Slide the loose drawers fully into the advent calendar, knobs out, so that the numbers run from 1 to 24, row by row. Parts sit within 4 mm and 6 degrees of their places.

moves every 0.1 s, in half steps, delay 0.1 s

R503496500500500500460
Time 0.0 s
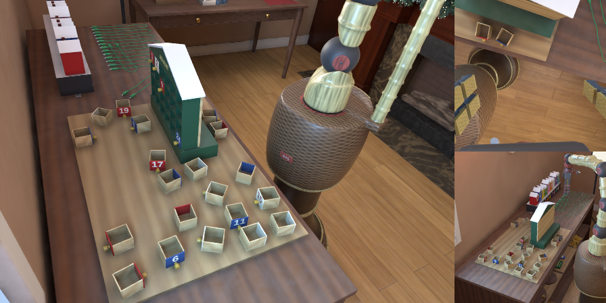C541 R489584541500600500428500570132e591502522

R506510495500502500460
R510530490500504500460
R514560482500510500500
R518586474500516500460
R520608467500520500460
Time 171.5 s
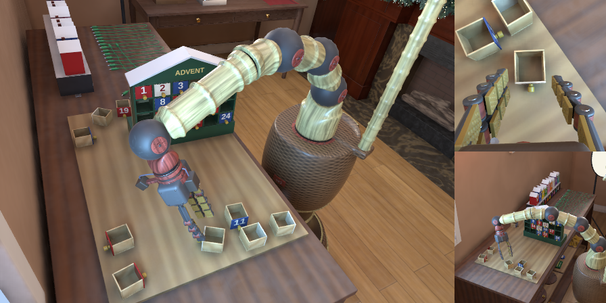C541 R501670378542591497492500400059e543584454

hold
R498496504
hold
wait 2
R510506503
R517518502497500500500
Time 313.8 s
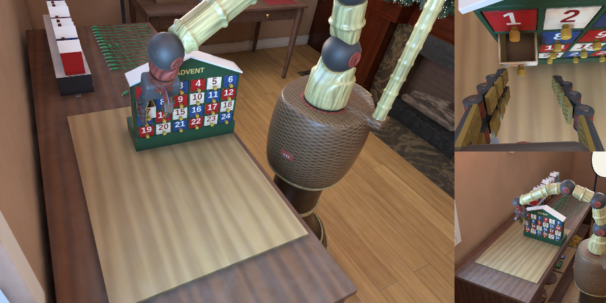C541 R460643454481590539590501543059e552537481

R490498540500502497500
R486498538
R489498529
R493494520
R498494514
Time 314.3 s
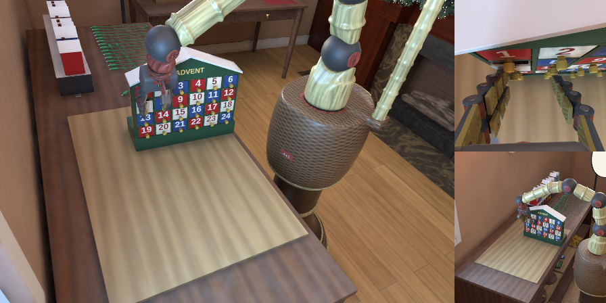C541 R457644462482591539591500542059e551536485

hold
hold
hold
hold
R511496481
R525492461
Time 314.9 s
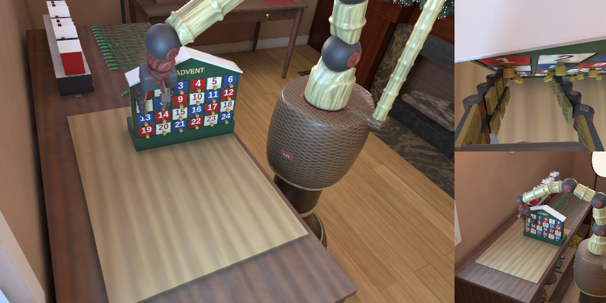C541 R457643463482591539591500542059e551535486

R551464451
R570432456498500501540
R582402475497500500540e565456516
R586390494496500498540
R585386505496500498540
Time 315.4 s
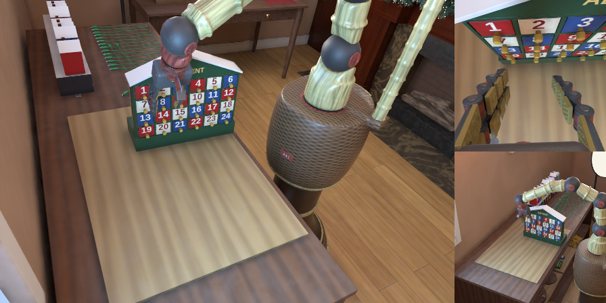C541 R470632454481591538590501543059e561529485

R582384505498500497540
R578390503499502496540
R572398502499502496540
R559416505498502497533
R545440506
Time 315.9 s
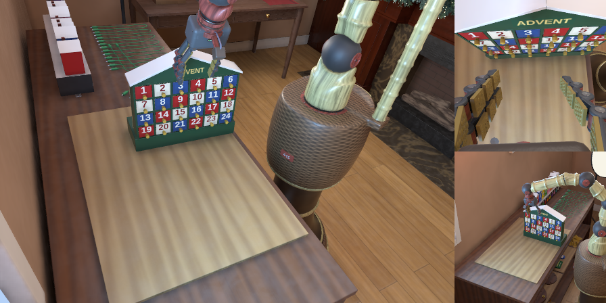C541 R490605454482592536590501543085e579516496

R524466505
hold
R500498503
hold
hold
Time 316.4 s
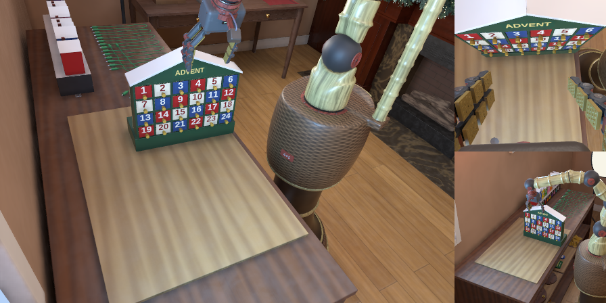C541 R496597454483592535591500542103e584514499

hold
hold
hold
hold
hold
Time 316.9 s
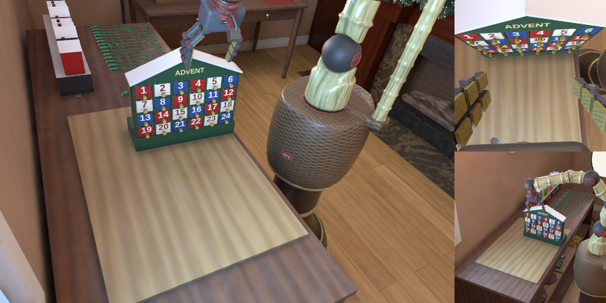C541 R496597455483592535591500542110e584514499

hold
R499496506
hold
hold
hold
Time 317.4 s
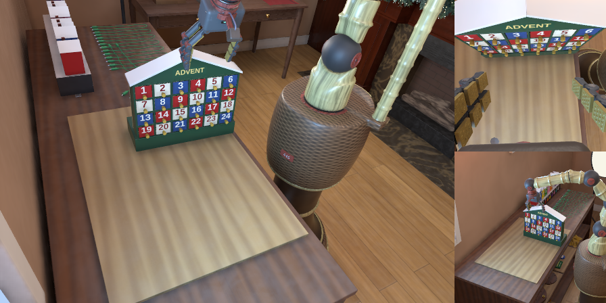C541 R496597455483592535591500542110e584514499

R494498515496486498488
R486500531495470496500
R481500550490452493500
R475498557486436488500
R474498558485426487500
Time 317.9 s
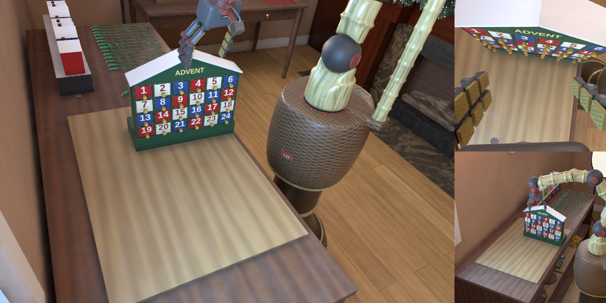C541 R492598461479594526577500563104e588512504

R475498552488422484500
R476500551491420482500
R477500548493418480500
R476502551494420479500
R479500554497420480500
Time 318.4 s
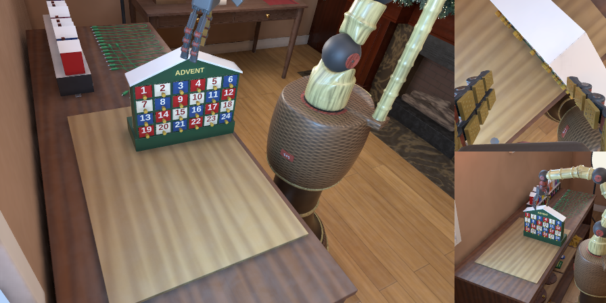C541 R486598474485599503518500598098e591510512

R478498560503422480500
R476500561505428484500
R477500555504448489500
R483500546504470492500
R492496529503486498500
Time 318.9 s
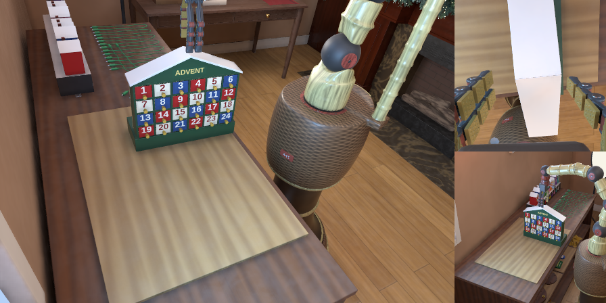C541 R479599488499600499461501592098e581511513

hold
hold
hold
hold
hold
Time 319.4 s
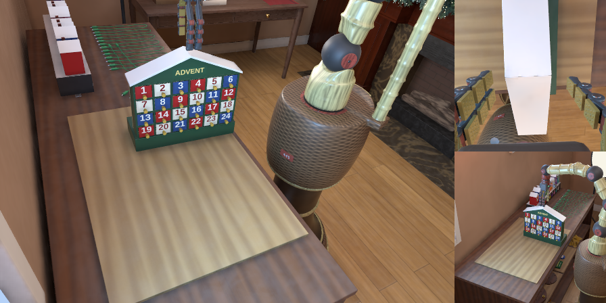C541 R479599491500600500458500591098e579511513

hold
R504496499
hold
hold
hold
R500508497
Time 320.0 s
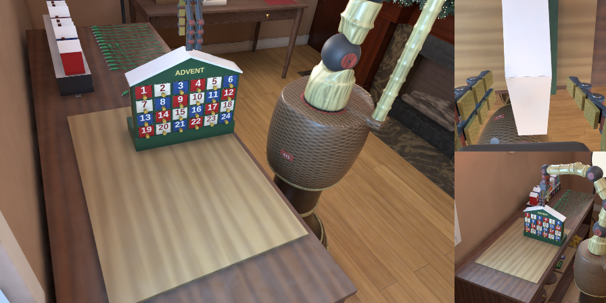C541 R479599491500600500458500591098e579511513

R499520496
R501536494
R502546496
R504552499
R504550502
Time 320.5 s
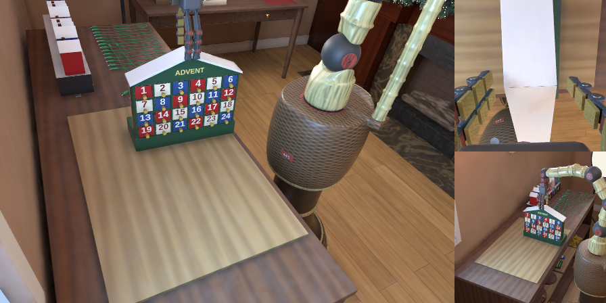C541 R478607490500600500458500591098e577512512

R504540502
R503530500
R504512499
R503500500
hold
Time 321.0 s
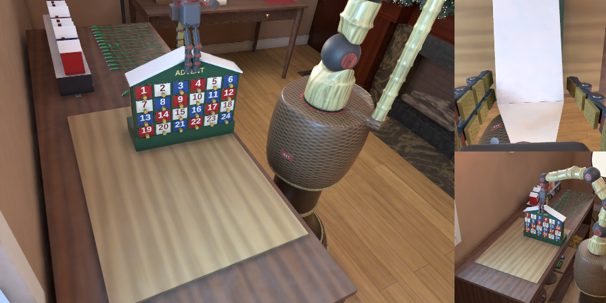C541 R478616490500600500458500591098e575514512

R503496500500500500460
R503496500500500500460
R503498500500500500460
hold
R504496499500500500460
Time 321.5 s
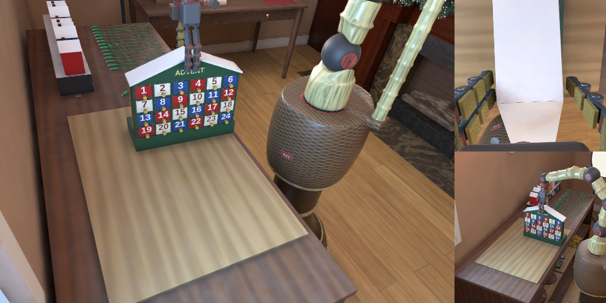C541 R478616490500600500458500591093e575514512

R504496499500500500460
R503496500500500500460
R503496500498500501460
R503496500498500501490
R503496500500500500490
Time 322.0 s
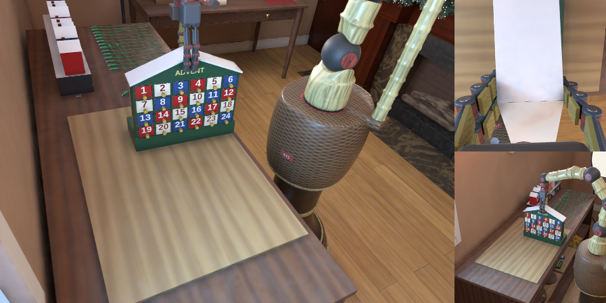C541 R478616490500600500458500591070e575514512

R503496500500500500490
hold
hold
R503490500
R503484500
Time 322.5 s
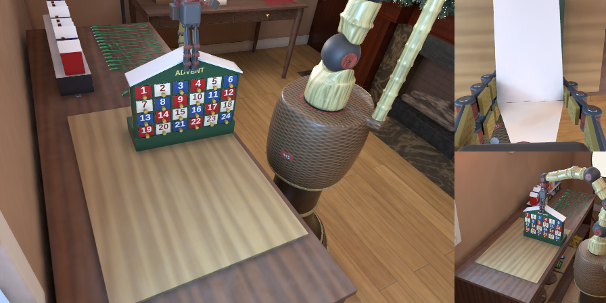C541 R478616490500600500458500591069e575514512

R503478500
R503472500
R503466500
R503462500
hold
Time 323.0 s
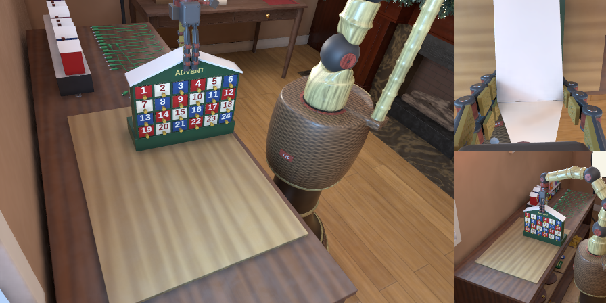C541 R478615490501600500458501591069e576514512

hold
hold
R502464499
R502460499
R502460499497504502500
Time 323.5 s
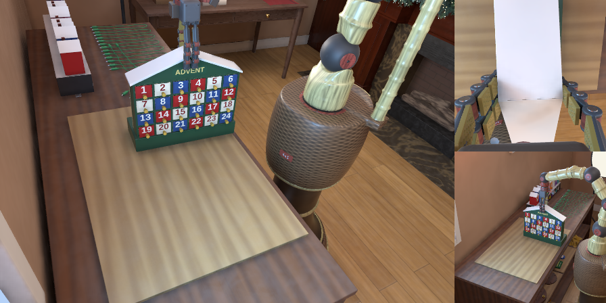C541 R478614490501600501457500590069e576514512

R502468499498508501500
R498472501501516502500
R497474502501524502500
R496474501500532503500
R494474499498536501500
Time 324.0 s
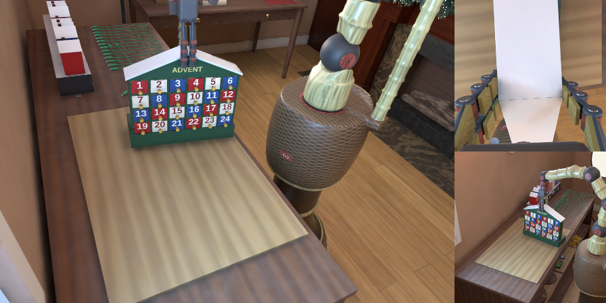C541 R477613490501600501470500595070e576513512

R493474500498538501500
R493450500496538501500
R492450503496538501500
R491456505498538501500
R492476509502538503500
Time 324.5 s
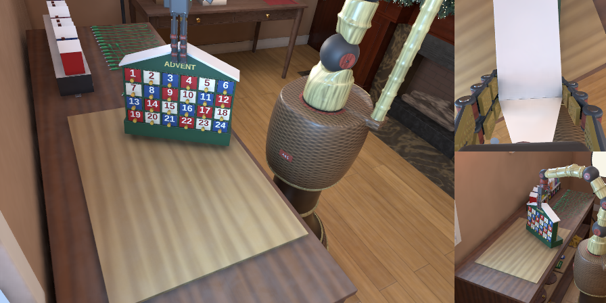C541 R474609490501600498507502600070e574513512

R492478509507536502500
R492472506504536502500
R492468503498534501500
R492472506497536502500
R493472510498536501500
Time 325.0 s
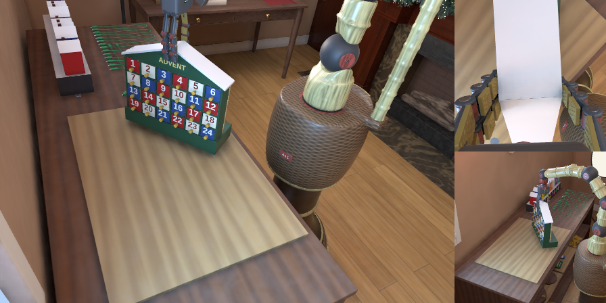C541 R471610492500600499542501591070e572514512

R494472515504538499500
R494472512504536499500
R495472509503534500500
R495472509500536503500
R496470511500538503500
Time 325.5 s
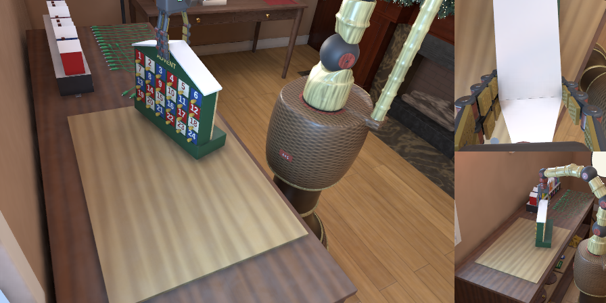C541 R468610495500600500572500569070e569514513

R498470514502534499500
R500470513503526498500
R500474510502520499500
R499474506501516502500
R500472503500508503500
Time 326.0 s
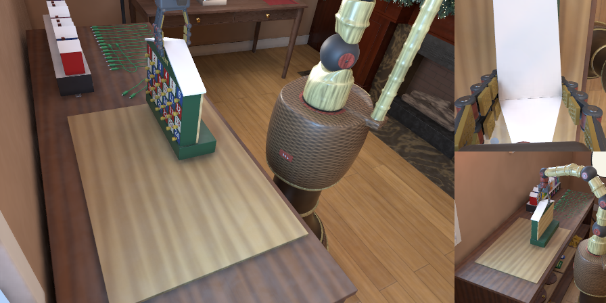C541 R467610498501600500589500546070e568514513

R504468502500502500500
Re482520496
hold
R503474500
R502474499502500503500
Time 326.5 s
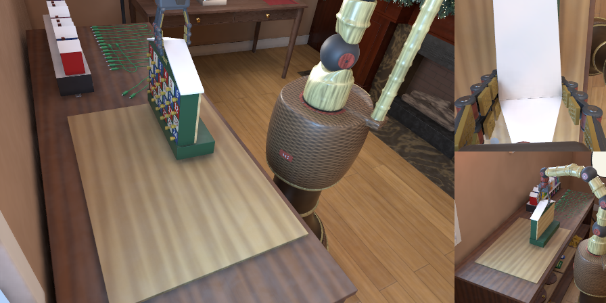C541 R467610498501600499590499543070e568515514

R502470499
hold
hold
R503478500
R496482498
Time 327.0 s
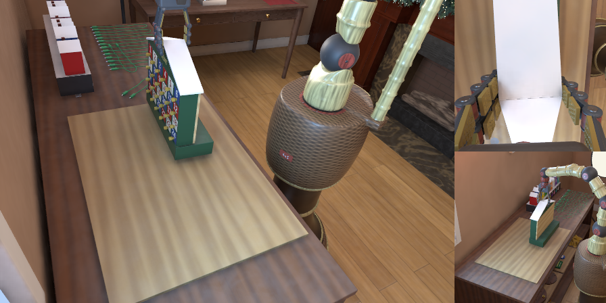C541 R467610498500600499590500543070e569515514

R488484494
R485480491
R490480493
R494482495
R498482497
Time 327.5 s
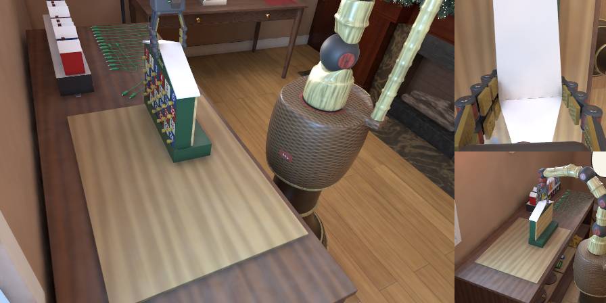C541 R464612496502600500590499544070e565517513

R502482496
R505482496
R506506498499506506527
hold
R508504497501504504500
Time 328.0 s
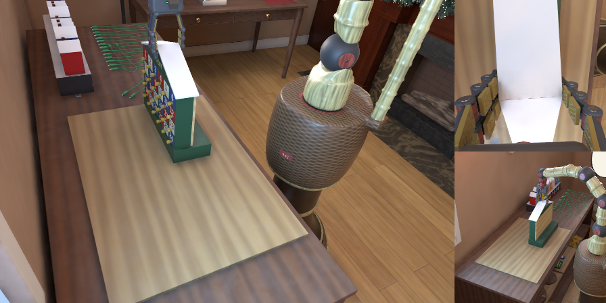C541 R463613497502600499590499544070e563518513

R510500493
hold
hold
hold
hold
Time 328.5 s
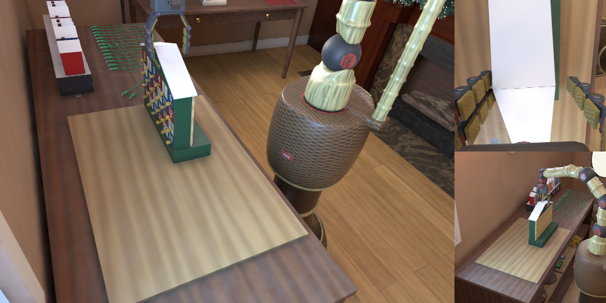C541 R464613496500600500590501543097e564517512

R501502502
R504488499
R507476500
R507476500
hold
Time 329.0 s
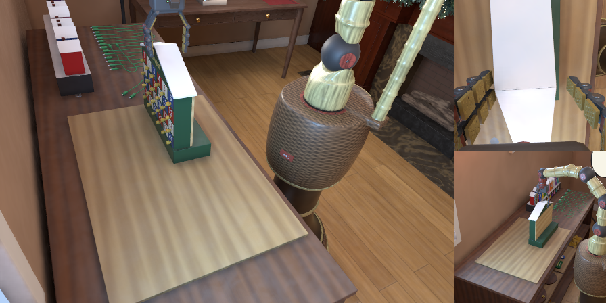C541 R463611496500600500590500543097e564517512

hold
hold
R503474500500500500512
R506446501
R518412507
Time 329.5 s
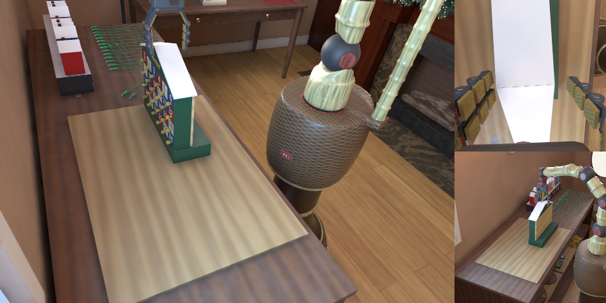C541 R463608496500600500590500543097e564517513

R536400518
R568418533
R592450545
R588476543
R566486533
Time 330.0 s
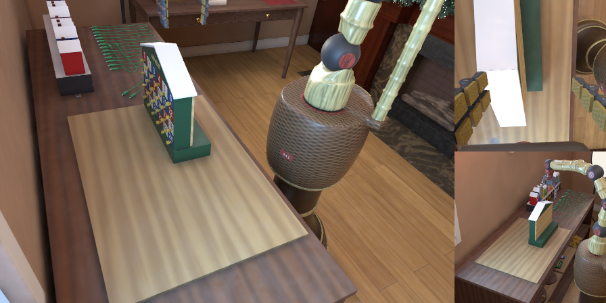C541 R478590503499600499590501543109e579510516

R533496517
R511500504
hold
hold
hold
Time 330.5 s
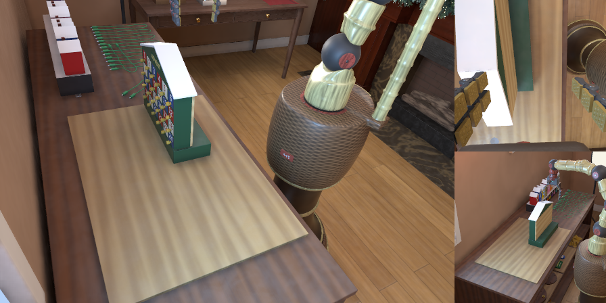C541 R483590506500600500590500543109e586508517

hold
R506494501
R508494501
hold
hold
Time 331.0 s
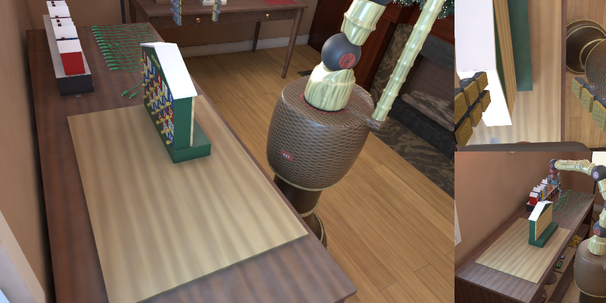C541 R484589506500600500590500543109e587508517

hold
hold
hold
hold
R503496500
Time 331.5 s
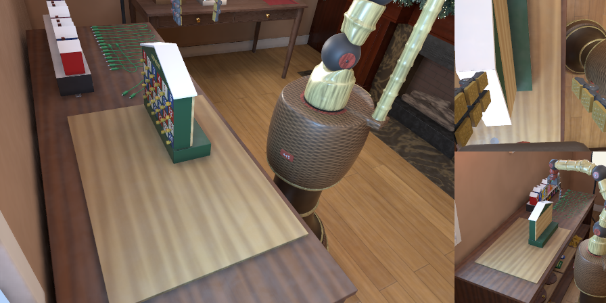C541 R484589506500600500590500543109e587508517

hold
hold
hold
hold
hold
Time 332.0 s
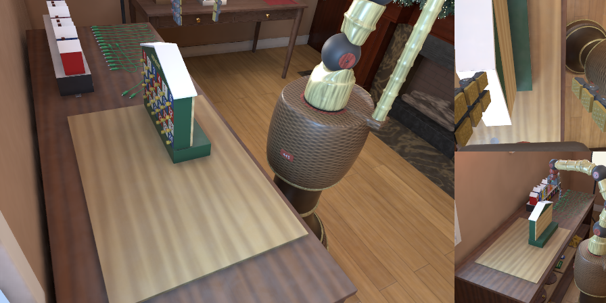C541 R484589506500600500590500543109e587508517

done
